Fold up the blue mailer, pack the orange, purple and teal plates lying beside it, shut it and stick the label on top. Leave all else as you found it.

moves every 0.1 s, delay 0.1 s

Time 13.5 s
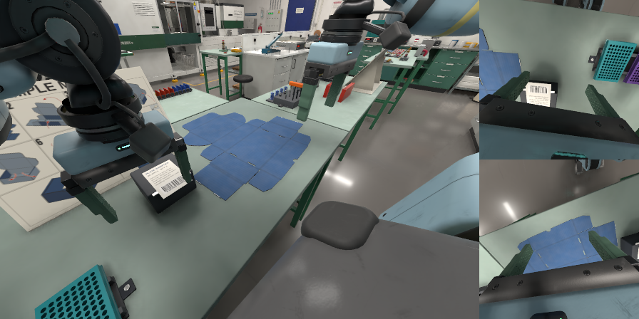C540 R543540338500600499425499434110e611504307 L463556291500600501424500435110e411514234 E460540

hold
R500497500 L500497500
R500491500e500490498 L500491500e500503503
R501483499e501481497 L500483500e500501505
R500477499e501475496 L500477499e502494503
R500473500501500500500e499473495 L500473499500500501500e503489502
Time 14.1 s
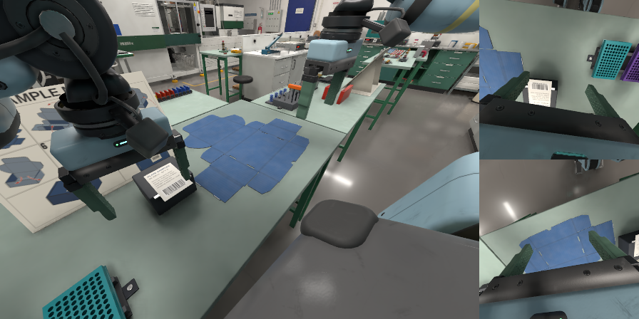C540 R542539338499600500425499434110e610505307 L463555292500600501424501435110e411519236 E460540

R500476500e499475496 L500476500e503487501
R500479500e500477497 L501479500e503486500
R500480500e500478498 L500481500e502486500
R500479500e500476497 L500479500e502485499
R500480500e500476497 L500480500e502485499
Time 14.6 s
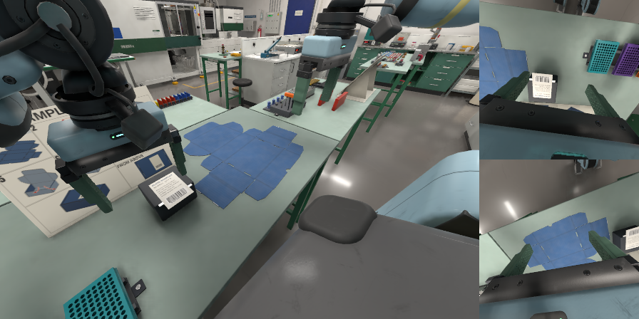C540 R540538341499600500425500434110e607503308 L461554294499600501424500435110e410524239 E460540

R500485501499500500500e500478499 L500486501e502488499
R499493501e500485501 L499494501500500499500e500495500
R499500501 L499500501e499501500
hold
hold
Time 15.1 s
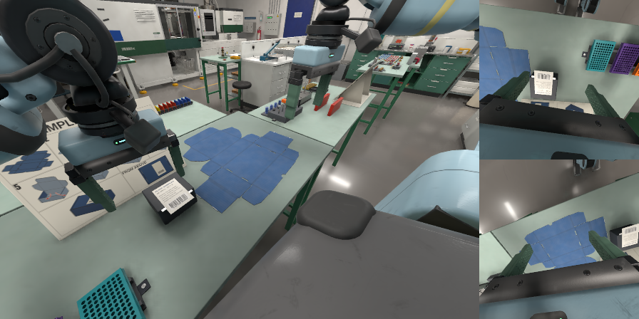C540 R538541343500600499425499434110e605502310 L458558297500600501424501435110e409528241 E460540

hold
hold
E510501
E534504
E567508
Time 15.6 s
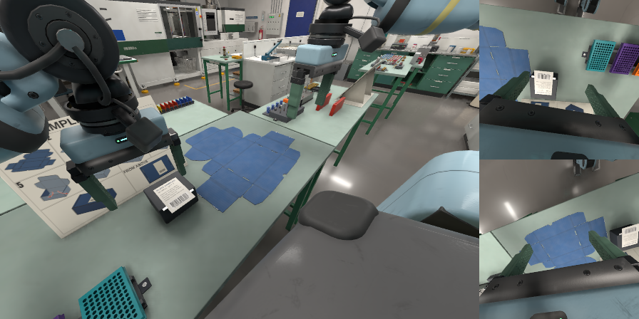C541 R540541342499600499423499436110e607502307 L460558297500600501423501437110e409528243 E461541

E598512
E618515
E623516
E610514
E581510
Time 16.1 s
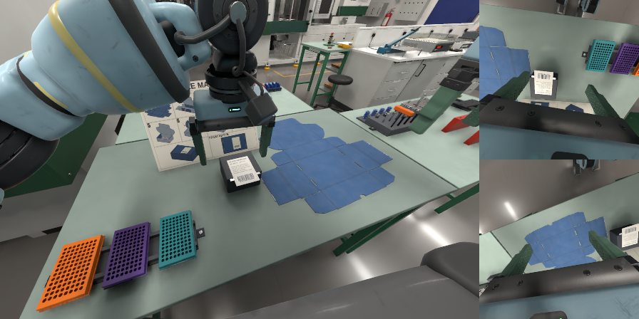C545 R594539305499600500401499485110e633500240 L502556308501600501401501486110e430526289 E492544

hold
hold
hold
hold
hold
hold
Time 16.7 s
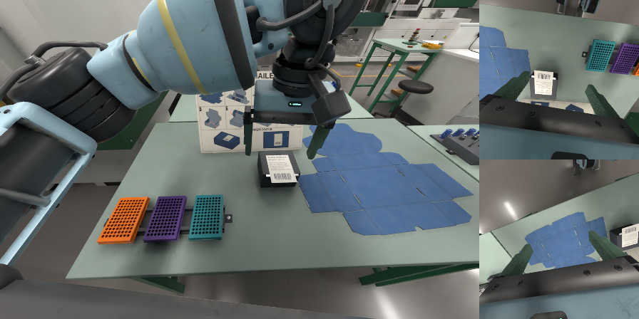C546 R608539283499600500400499507110e632500211 L519555306501600501400501508110e445525302 E505546

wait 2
B500498500
B500495501
B500491501
B500488501
B500486501
B501483502
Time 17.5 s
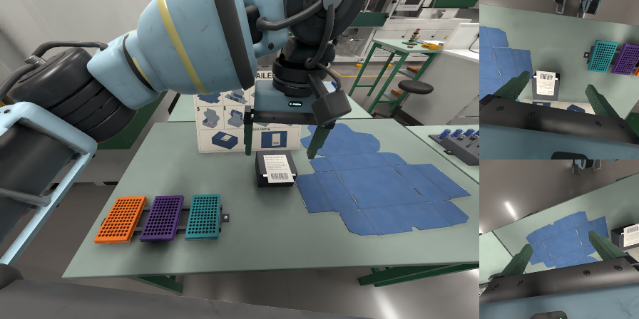C546 R608539283499600500400499507110e632500211 L519555306501600501400501508110e445525302 E505546

B501480503
B500478503
B500476503
B500473503
B501471503
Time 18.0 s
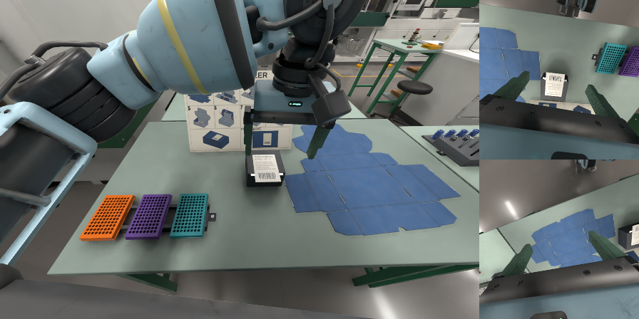C546 R608539283499600500400499507110e632500211 L519555306501600501400501508110e445525302 E505546

B501469503
B501467503
B501465504
B500464504
B500463504
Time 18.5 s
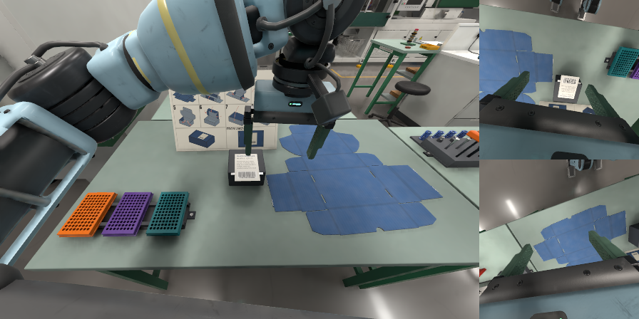C546 R608539283499600500400499507110e632500211 L519555306501600501400501508110e445525302 E505546

B501463504
B501462505
B501461505
B501461504
B501461504
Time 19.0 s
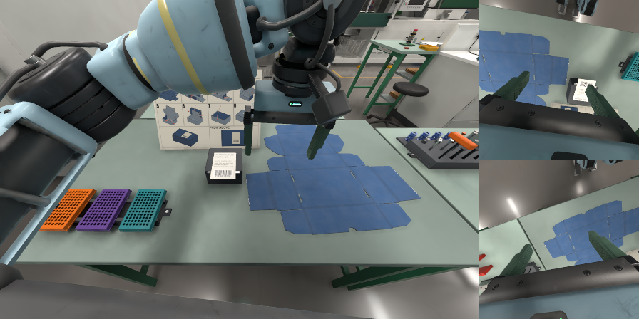C546 R608539283499600500400499507110e632500211 L519555306501600501400501508110e445525302 E505546

B501461504
B501462505
B500462505
B500463504
B501465503
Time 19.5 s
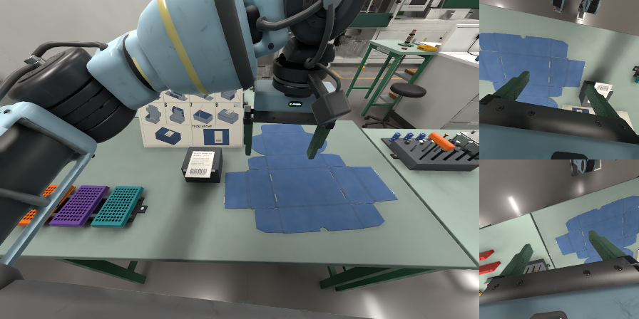C546 R608539283499600500400499507110e632500211 L519555306501600501400501508110e445525302 E505546

B501466504
B501468504
B501470504
B500471503
B500473503
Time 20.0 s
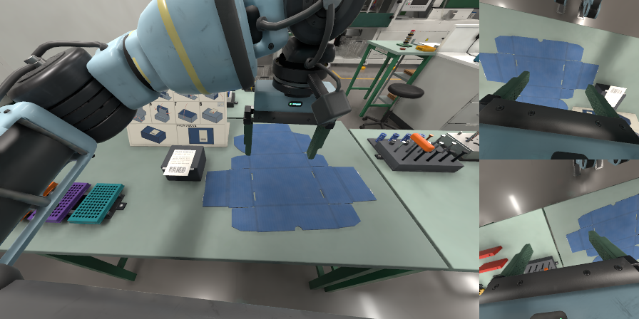C546 R608539283499600500400499507110e632500211 L519555306501600501400501508110e445525302 E505546

B500476502
B501479502
B501481502
B500484502
B500487502
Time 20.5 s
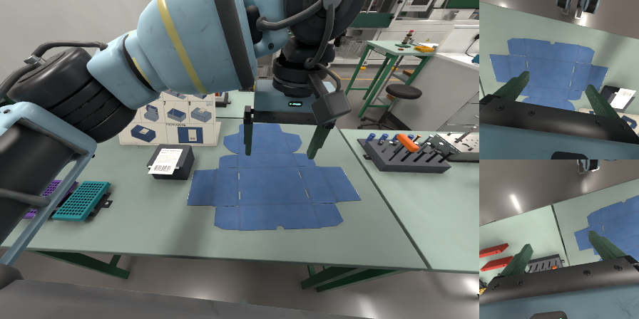C546 R608539283499600500400499507110e632500211 L519555306501600501400501508110e445525302 E505546

B500489501
B500492501
B500496501
hold
hold
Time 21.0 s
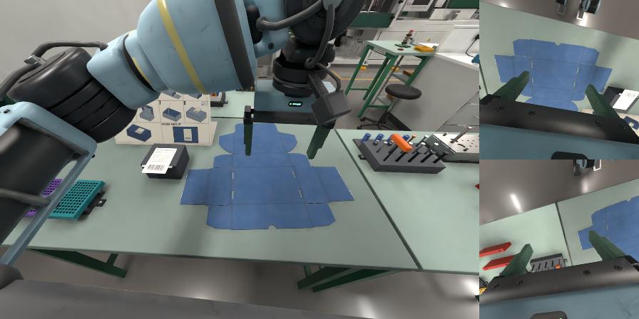C546 R608539283499600500400499507110e632500211 L519555306501600501400501508110e445525302 E505546

L510506474483494495474e499501501
L523510449466487490500e496507502
R501500501 L526504443460483491500
L525494444459482495500
L523484449458481499500
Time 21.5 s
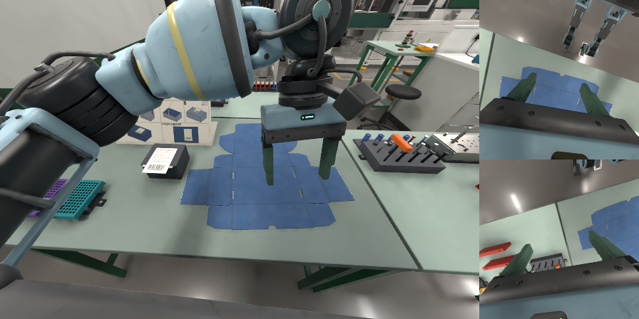C546 R608539283499600500400499507110e632500211 L526558289514592464401511489084e444530303 E505546

L523477455458481502500
L523471464458481505500
L522467473459482508500
L522466483459483511500
L522467493460483513500
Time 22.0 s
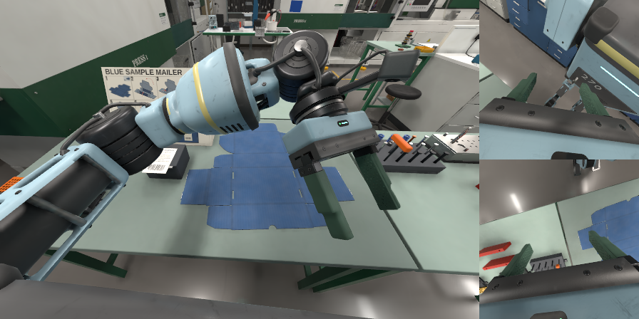C546 R608539283499600500400499507110e632500211 L539545267533544417412482456084e448547304 E505546

L521472508462482515500
L519477523463480516500
L518484538464478517500
L518490548466476517500
L520496557469473515500
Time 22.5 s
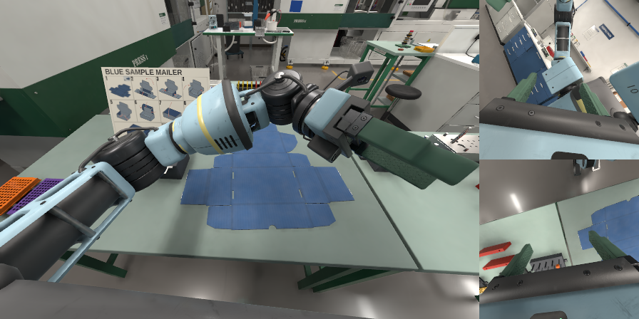C546 R608539283499600500400499507110e632500211 L550531275560495420442428461084e445558303 E505546

L520502563472471514500
L519508567478470512500
L517509570483468509500
L512496573487465500500
R499502499500499501460 L504482576490461492500
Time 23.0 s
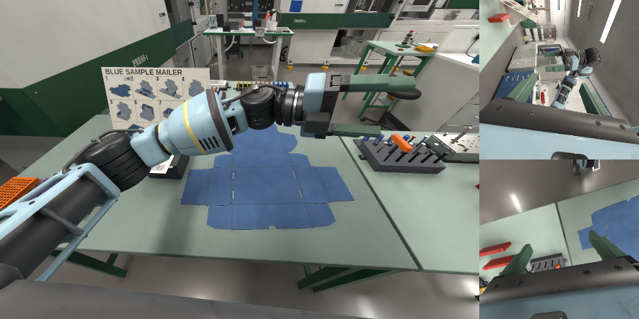C546 R608539283499600500400499507110e632500211 L560532309594484469478404482084e436559304 E505546

R492509497502493506460 L493477576491460488500
R484518495505486511460 L482479575491459487500
R475530491506481515460 L469483572491459487500
R469537488507479517460 L460488565491461488500e511524493
R469536487506481515460 L464503550489470493500e506516495
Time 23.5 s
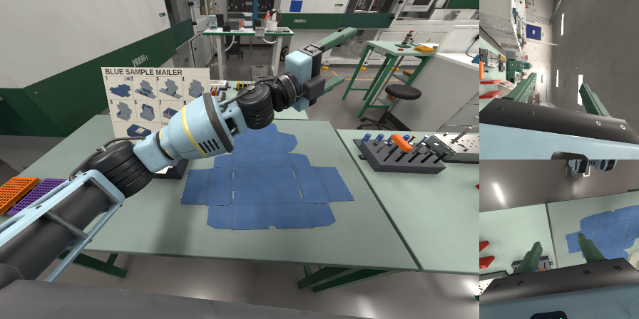C546 R602547281484599504402485488063e638512210 L553522351583466544470406482084e438565302 E505546

R471532488505483513460 L472516536485481498500
R471530489505484512466 L476523529483487500500
R468536487505482514500e499578510 L477536526478490503500
R464542484506480516500e491576501 L478551524472493506500
R466540484506481516500 L476557517468495508500
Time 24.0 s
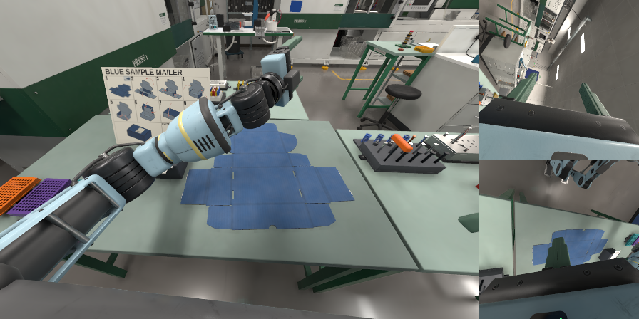C546 R585565274457590505419464453000e644553214 L537532371559483579471404501084e436566302 E505546

R470533487505482514500e482559498 L476558508468497508500
R476521495504486506500e490527506 L481545501475499506500
R481510504503489498500e502493516 L487531497483499505500
R484503509503491494500 L490522496487499504500
R484503509503492494500 L491520495487500503500
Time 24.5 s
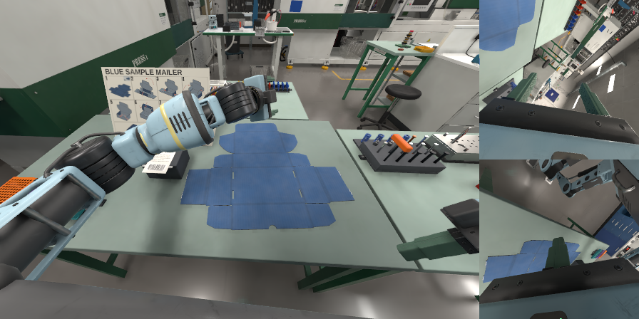C546 R569580269442582496444457429000e639574216 L526558376554530579481413546084e427561303 E505546

R485503509502492494500e500490529 L491520496487500503500
R483503510502491494500e491504540 L490521494487500503500
R477504514504488492500 L488523490485500503500
R471505516505486490500 L486525487483500504500
R469505517505486489500 L485524486482501504500
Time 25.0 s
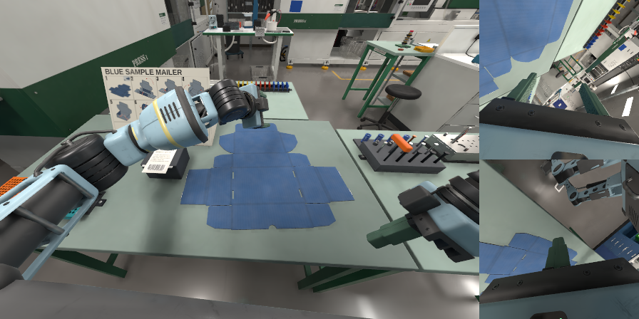C546 R559582275454589491454468417000e635573237 L520570372551552568486427567084e423560303 E505546

R467506519505484488500 L483526481479501503500
R461507524506479485500 L478529470473501503500
R455507527508474482500e444486566 L474530459466502503500
R460506524509474482500e455469553 L474523447461505501500
R473504517508477484500e469464536 L478512443462506499500
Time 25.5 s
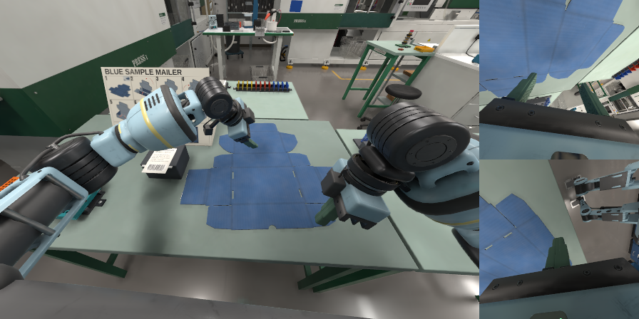C546 R539586287483598491482488402000e610574272 L509585358548580535491464593084e417561301 E505546

R488502509504486491500e483478518 L489504462476505499500
R497501503501495497500e495493505 L497500486
hold
hold
L500500501
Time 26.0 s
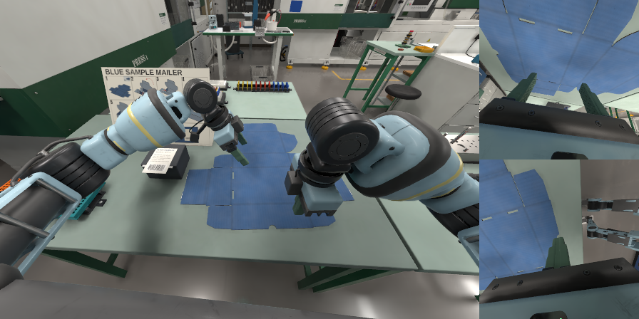C546 R532587292501600496504496400000e601564282 L503589342550587502497500600084e413563300 E505546

hold
Le498495501
Le494486502
Le492479502
L500500500e492476501
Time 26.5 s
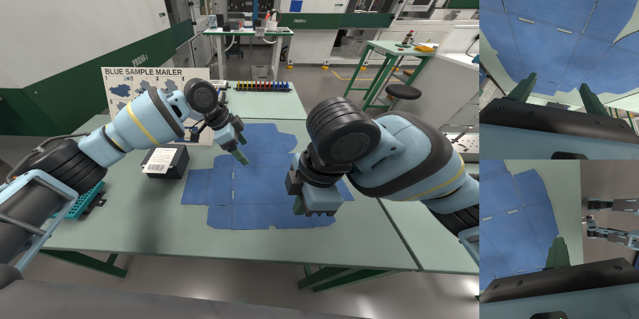C546 R532587291501600496503496400000e601564282 L504588342550587502497500600084e413560300 E505546

Le494476501
L500500500e496477501
Le496477500
Le498476500
Le499481500
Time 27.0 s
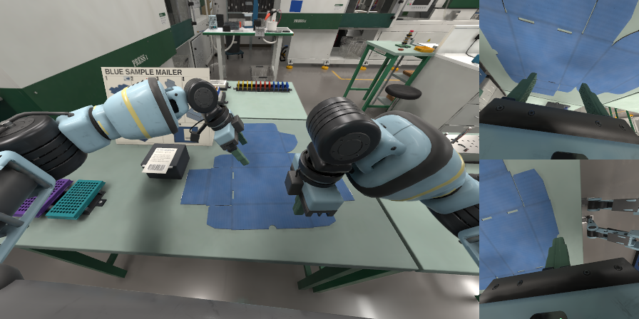C546 R532587291500600496503496400000e601564282 L504589342550587502497500600084e410547301 E505546

hold
hold
hold
hold
hold
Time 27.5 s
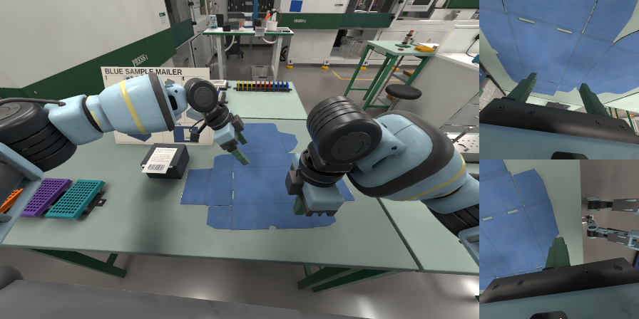C546 R532587291501600496503496400000e601564282 L504588342550587502497500600084e410542301 E505546

Re504489500
Re511477499
Re511472499
Re510472499
R500499500e508472499
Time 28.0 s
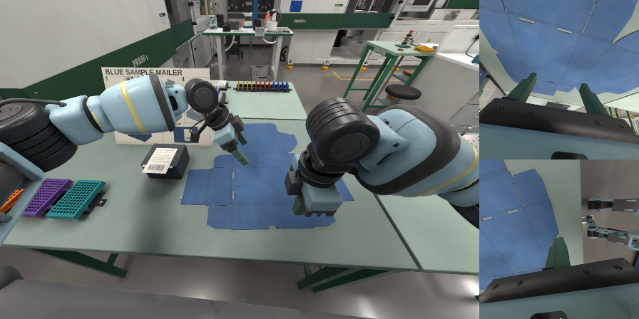C546 R532587291501600496503496400000e604557282 L504589342550587502497500600084e410542301 E505546

Re507472498
R500499500501500501500e506477497
R500500500e503488498
hold
hold
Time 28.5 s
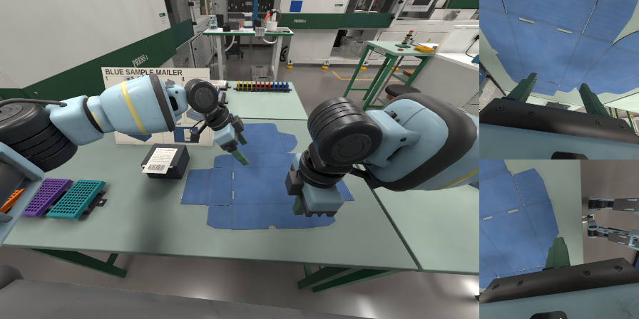C546 R532587291500600497503497400000e607545281 L504589342550587502497500600084e410542301 E505546

R500514496 L507510503
R499530492 L514522506
R499545489 L520536507500499500500
R499551488 L521543508e523521505
R499545491500499500500 L514543505e518520503
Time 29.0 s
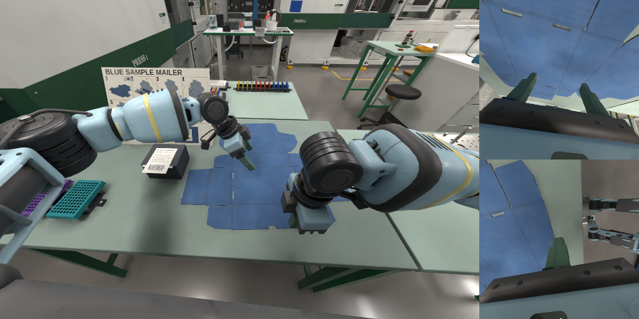C546 R531602288500600497503497400000e608551280 L510600344550587502497500600084e415547302 E505546

R499533495 L506536503e510518500
R500521498 L501529501e505515499
R500513499 L500525500e503513499
L499518500e502509499
R500503501 L499519500e501507499
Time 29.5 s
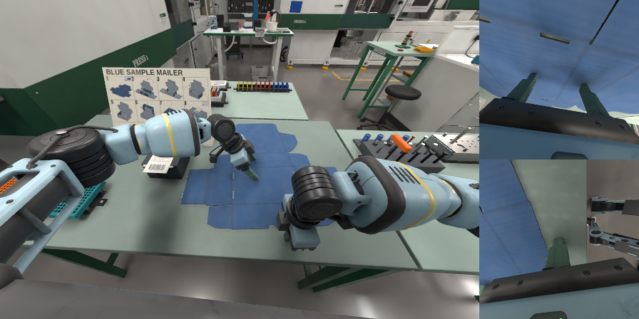C546 R531615286500600497504497400000e608561279 L513613346552586502497500600084e421555304 E505546

hold
hold
R501503508
R501503515
R501503519500501500500
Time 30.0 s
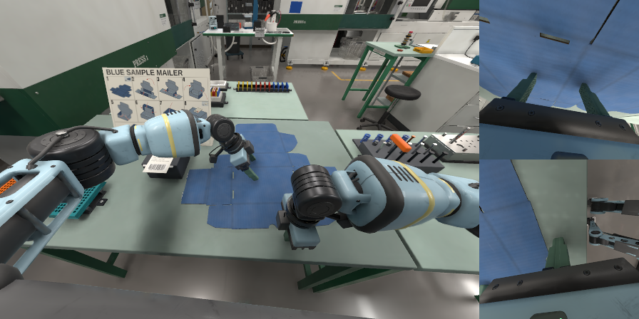C546 R531615287500600497504497400000e608561280 L513613347552585502497500600084e421556304 E505546

R501503517
hold
R500502508
R500498507
R500493506
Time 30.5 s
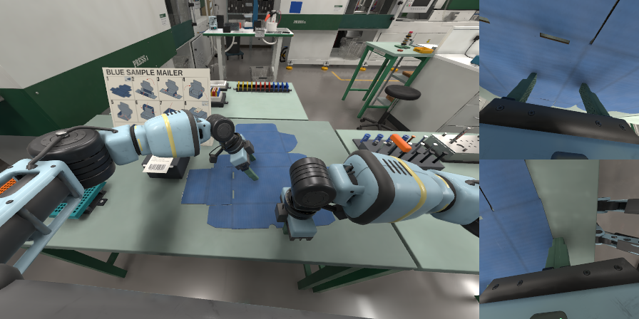C546 R531615291500600496503496400000e607560280 L513613346552585502497500600084e421556304 E505546

R500487507
R500484508
R500481511
R500479515e498484504
R499478520
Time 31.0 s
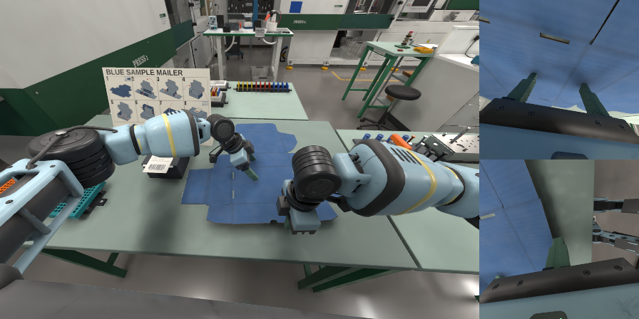C546 R531608292500600495504495400000e607557281 L513613347552585502496500600084e420555304 E505546

R499479525
R499482531
R499487536
R499496539
R499504538
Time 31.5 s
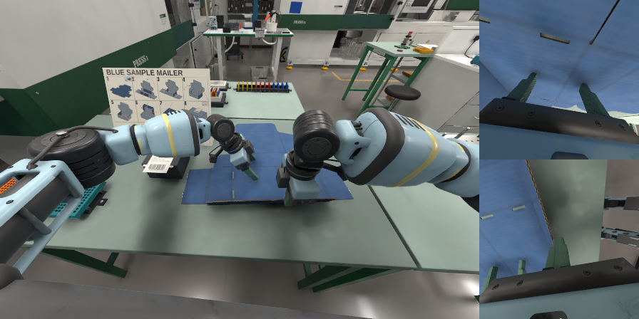C546 R531598305500600496504496400000e605551284 L513613347552585502496500600084e421556304 E505546

R500509535
R500513532
R501518528
R501521523
R501522516500500499500
